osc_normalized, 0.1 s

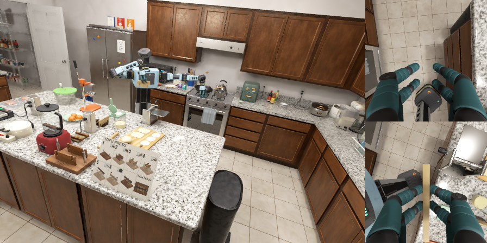R 317 -55 381, 8 24 -97, 94 -34 0, 5, tips 18 -11 130, 19 11 130, -19 11 131, -19 -11 130. L 536 605 281, 18 19 -97, 71 -70 0, 25, tips 19 20 131, 19 -21 131, -19 -20 131, -19 20 131. Base. Camera 2487 -421 964, -84 34 -43, 33 94 12

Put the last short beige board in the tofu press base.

[0.000, 0.000, 0.000, 0.000, 0.000, 0.000, 1.00, 0.000, 0.000, 0.000, 0.000, 0.000, 0.000, 0.000, 0.000, 0.000, 0.000, 0.000, 0.000, 0.000, 0.000, 0.000, 0.000, 0.000, 0.000, 0.56, 0.000, 0.000, 0.000, 0.000, 0.000, 0.000, 0.000, 0.000, 0.000, 0.000, 0.000, 0.000, -0.003, -0.009, -0.075]
